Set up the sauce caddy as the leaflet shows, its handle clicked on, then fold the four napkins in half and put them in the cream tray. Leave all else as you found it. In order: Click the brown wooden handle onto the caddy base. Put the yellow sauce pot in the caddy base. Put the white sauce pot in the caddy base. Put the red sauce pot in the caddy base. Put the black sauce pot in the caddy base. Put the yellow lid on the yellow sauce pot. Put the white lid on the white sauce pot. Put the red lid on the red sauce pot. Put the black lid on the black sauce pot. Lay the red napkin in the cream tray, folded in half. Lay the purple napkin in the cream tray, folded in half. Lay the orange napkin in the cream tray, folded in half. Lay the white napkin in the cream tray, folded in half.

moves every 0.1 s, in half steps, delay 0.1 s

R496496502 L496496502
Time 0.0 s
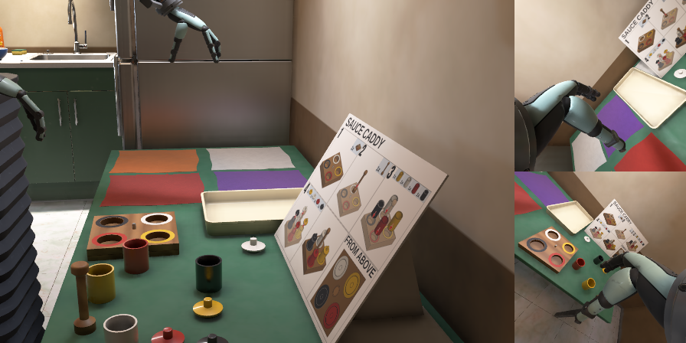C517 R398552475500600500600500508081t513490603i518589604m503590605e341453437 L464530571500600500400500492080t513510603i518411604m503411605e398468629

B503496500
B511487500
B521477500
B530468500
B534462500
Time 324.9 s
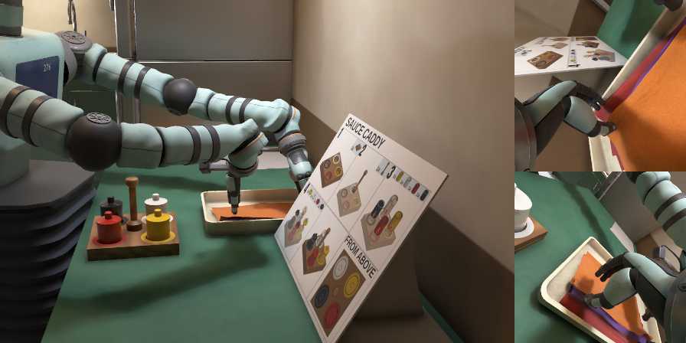C517 R488605536499600508490492599036t513515604i518564606m503564605e434553470 L529605543527596499476507597034t513484604i518438605m503437605e451557603

hold
R495488503t500498500i500502500m500502500 L493488503t500503500i500497500m500497500
R492478502t500492500i500508500m500508500 L487480506t500508500i500491500m500492500
R488468503t500487500i500513500m500513500e502480495 L483472510500498500500t500514500i500486500m500487500
R486462507t500483500i500517500m500517500 L482464518t500517500i500483500m500483500
R480458509t500482499i500517499m500518500 L479460526498496501500t500519499i500485500m500482500
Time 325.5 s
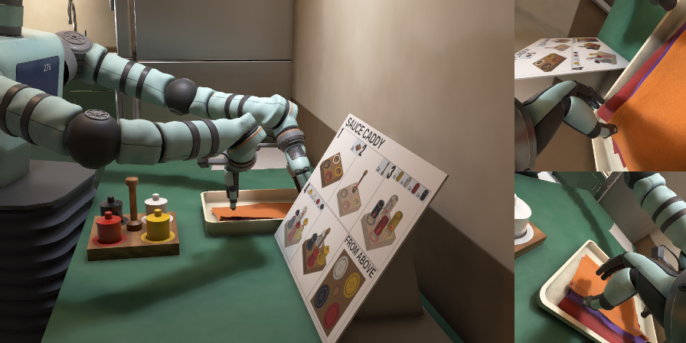C517 R486599537499600508490492599060t513503605i518576606m503576605e434549468 L527599545527596500475507597058t512496605i518425605m503425605e451557610

R476458514t500486499i500513499m500514500 L476464538499494503500t500515499i500489500m500485500
R472464520 L473472555498490505500i500492499e495498569
R469472524498500501500i500503499 L472480567496486506500e490500578
R466480527497500499500 L472490576496484506500e483504577
R465488530 L470494581496484506500
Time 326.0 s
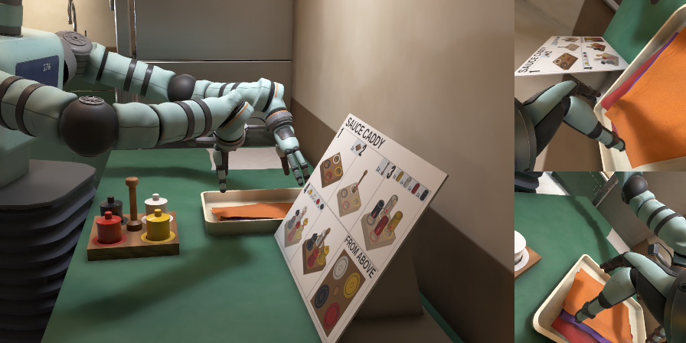C517 R480591542499600507490493599081t513490603i518587605m503589605e433545465 L521594558525597501466508594080t512510603i518411604m503410606e449558631

R465488528 L471494583497482508500
R465488528498502501500 L473496582497482508500
R465488528 L472496580497482508500
R465488528498500501500 L471496583499482507500
R466490527 L471498583499482507500
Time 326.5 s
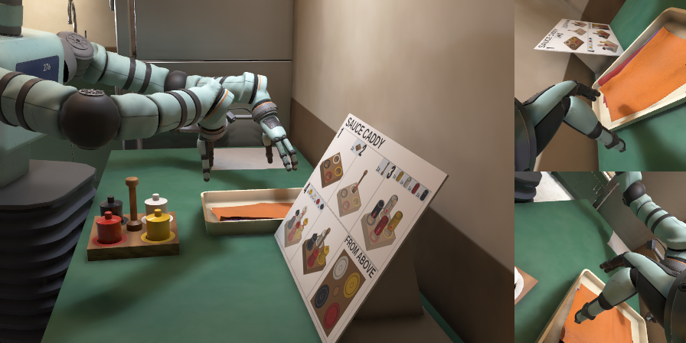C517 R470588551499600505491495600081t513490603i518587605m503589605e434542465 L513593584518598502448508585080t513510603i518411604m503410605e440557652

R466490527499500498500 L473498582497482508500
R466492525e506484508 L475498583496482506500
R466494521498500501500e504486509 L474500581498484505500
R466496516 L477504582499486507500
R468498515 L477506582498486505500
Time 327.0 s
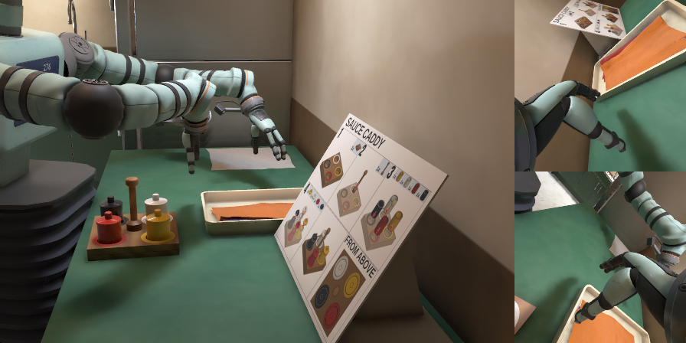C517 R462587557500600503492497600081t513490603i518587605m503589605e435539467 L506594604513599502436507577080t513510603i518411604m503410605e427553668

R468502513500502500500 L476508580498486505500
R468502511 L478508579498488505500
R468502511498500501500 L479508581500488504500
R468502513 L479508581500488504500
R468500513 L479508581500488504500
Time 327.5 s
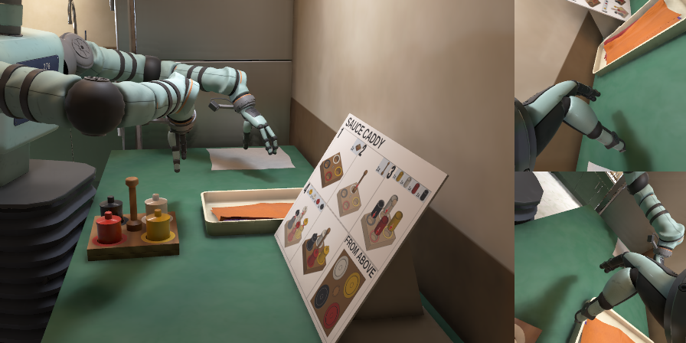C517 R453588562500600502493498600081t513490603i518587605m503589605e436538468 L500597630508600501426505567080t513510603i518411604m503410605e415548678

R468502511499500498500 L479508581500488504500
R468502511 L478508579498488505500
R468502511 L478510579498488505500
R469502510498500501500 L478510579499486503500
R469502510 L479512577499488503500
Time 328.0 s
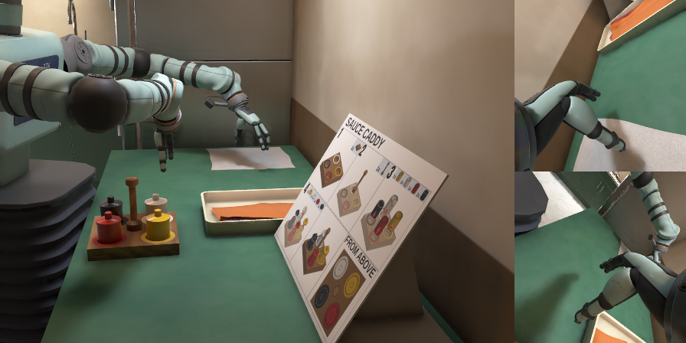C517 R445590565500600502493498600081t513490603i518587605m503589605e436537470 L495600651504600500419503558080t513510603i518411604m503410605e405544683

R471500509 L481518567500490504500
R477500507 L482526555500492504500
R481500502500502500500 L486530540501494502500
R484498499 L489532528
R488496499 L493528517
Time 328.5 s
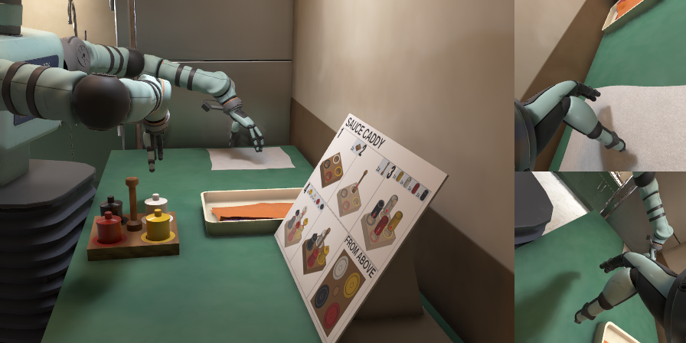C517 R439590567500600501493499600081t513490603i518587605m503589605e437537471 L491608667501600499415501552080t513510603i518411604m503410605e401546684

R491498500 L494520510
R493498499 L494514505
R494498496 L495512503
hold
L497498499
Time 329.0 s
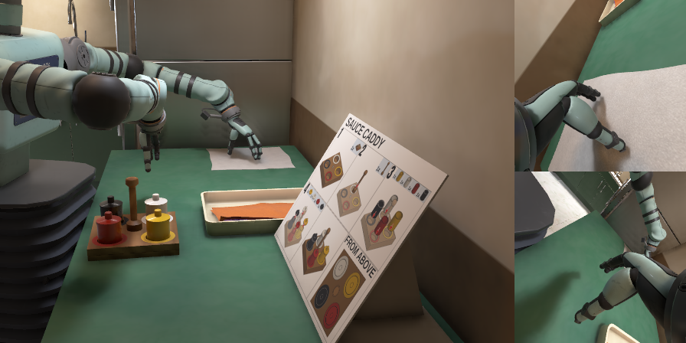C517 R438591567500600501494499600081t513490603i518587605m503589605e437537471 L490614669501600500415501552080t513510603i518411604m503410605e401550684

R497496499
hold
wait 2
L500496496
R498498496
hold
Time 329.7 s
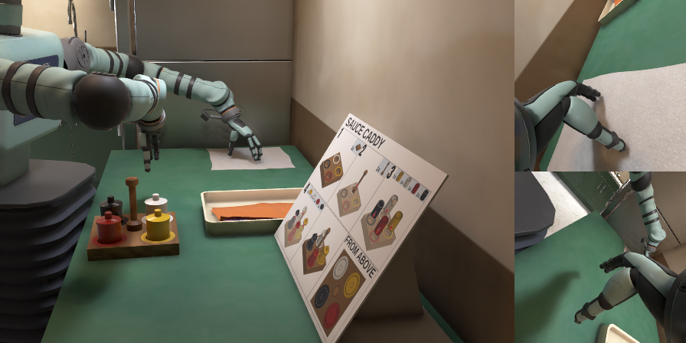C517 R438591567500600501494499600081t513490603i518587605m503589605e437537471 L491614669501600500415501552080t513510603i518411604m503410605e401550684

hold
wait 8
L499500498
L499502498
L497504499
L497504499
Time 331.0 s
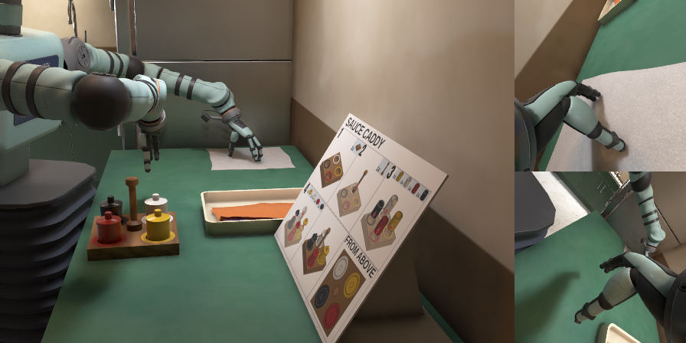C517 R438591567500600501494499600081t513490603i518587605m503589605e437537471 L491615669501600500415501552080t513510603i518411604m503410605e401551683

L496502497
L496500497
hold
L499500498m501500500
hold
Lm501500500
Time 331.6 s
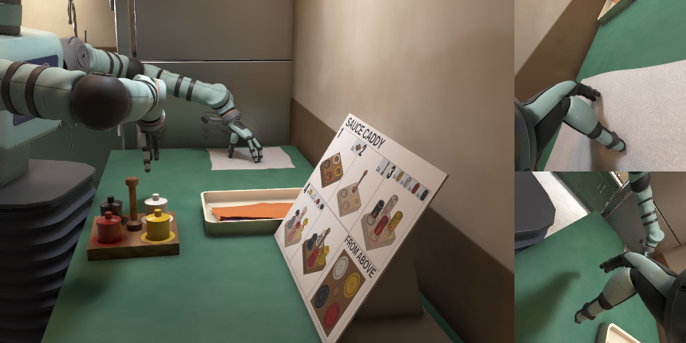C517 R438591567500600501494499600081t513490603i518587605m503589605e437537471 L491616669502600500414502552080t513511603i518411604m503410605e401551683

hold
L496500497
L496500495m501500500
L495500494
L493500490
L490498485
L488498479t501499500m502500501
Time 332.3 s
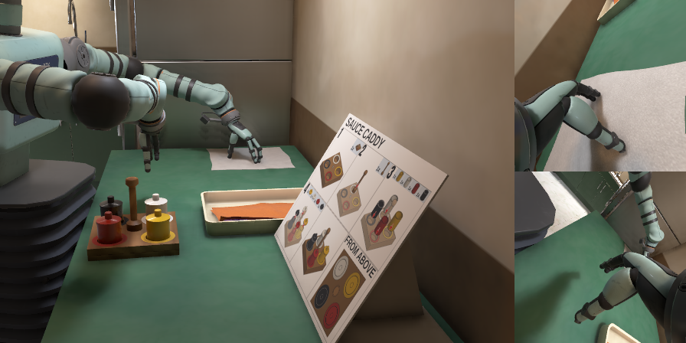C517 R438591567500600501493499600081t513490603i518587605m503589605e437537471 L490616667502600500414502552080t512511603i518411604m503410605e401550684

L487498477
L486500476t502500500m502501501
L485500474t501500500
L482500471
L481500469
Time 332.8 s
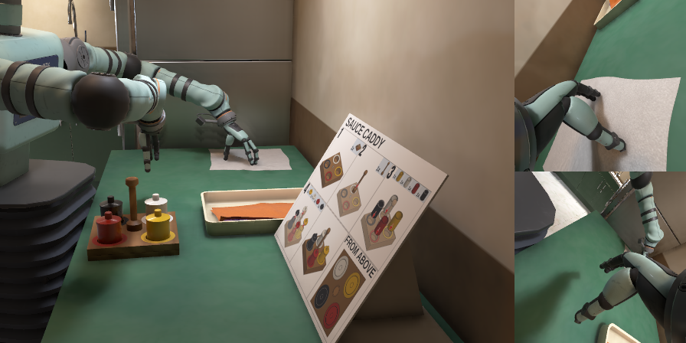C517 R438591567500600501493499600081t513490603i518587605m503589605e437537471 L486616660502600500414502551080t513510603i518411604m503409605e399548685

L483500468
L483500468m503502500
L482500471
L483500475
L487500477
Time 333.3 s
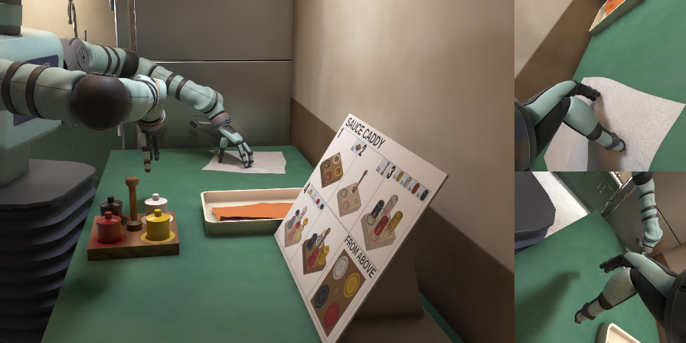C517 R438591567500600501494499600081t513490603i518587605m503589605e437537471 L483616654502600500414502552080t512510603i518411604m504410605e398545686

L490500483t501500500m502502501
hold
Lm501502501
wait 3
Lt501499500
hold
Lt501497500
Lt500496500
hold
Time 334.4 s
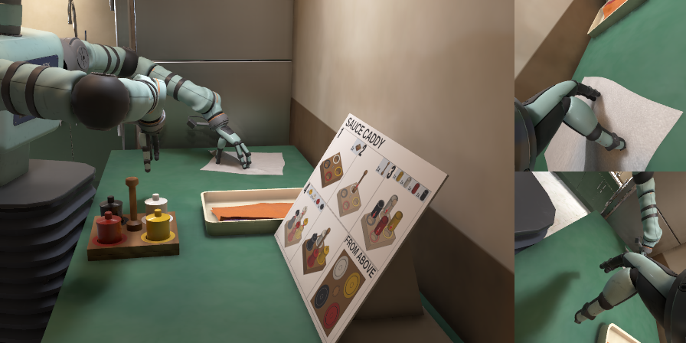C517 R438591567500600501494499600081t513490603i518587605m503589605e437537471 L482616652502600500414502552080t513506603i518411604m504410605e397545686

Lt499499501
Lt499503501
Lt499504501
Lt500504500
Lt500504499
hold
Lt500503499
Lm501501500
Lt500502499
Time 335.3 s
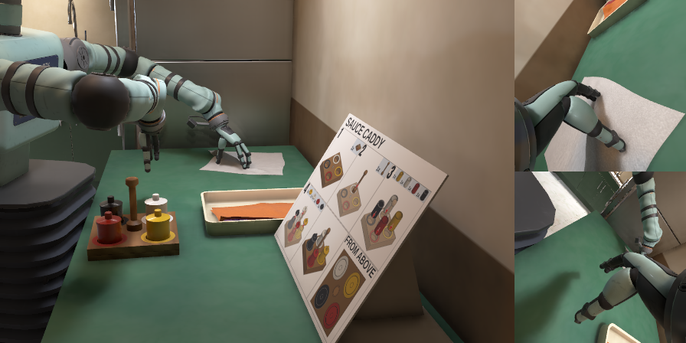C517 R438591567500600501493499600081t513490603i518587605m503589605e437537471 L482616652502600500414502552080t513511603i518411604m504410605e397545686

hold
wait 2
Lt500499501
hold
hold
L496500497500500500500
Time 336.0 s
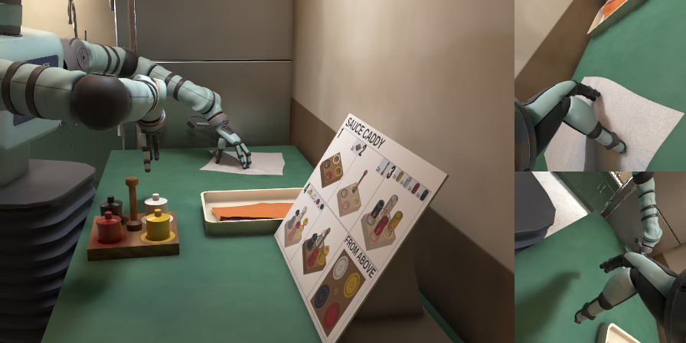C517 R438590567500600501494499600081t513490603i518587605m503589605e437537471 L482616652502600500414502552080t513512603i518411604m503410605e397545686

L496500497499500498500t500498501m501501501
L495500494497500499500
L493500490497498499500
L491500486500496500500t502497501
L489500481500494500500t504497502
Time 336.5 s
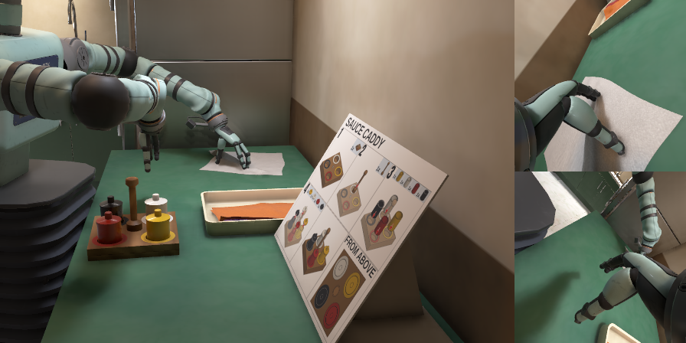C517 R438591567500600501494499600081t513490603i518587605m503589605e437537471 L482616651503600498414503550080t509512602i518411604m504411606e397544686

L486500476500492500500t505497501
L484500472500492500500e504492500
L484500470500490500500t507497501e500500500
L484500470498490501500t507498501e496510500
L484500470498490501500e497514499
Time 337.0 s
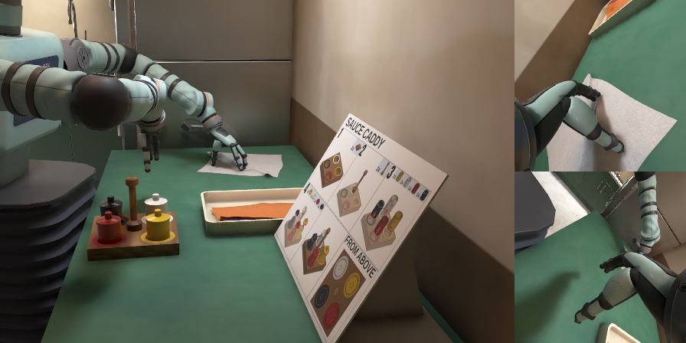C517 R438590567500600501494499600081t513490603i518587605m503589605e437537471 L478616645503600499410503543080t512510603i518411604m504411606e397543686

L483500468500490500500t505499501
L483502468500490500500
L484502470500490500500
L484502470498490501500m501501500
L484500470497490499500
